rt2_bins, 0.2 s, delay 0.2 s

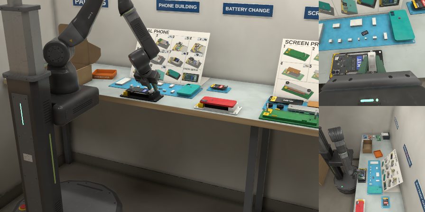R 316 -335 51, 63 -1 -78, -2 -100 0, 22. Camera -1311 -1083 646, 85 37 -36, 40 -92 0

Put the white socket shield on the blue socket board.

0 128 128 126 127 129 128 215
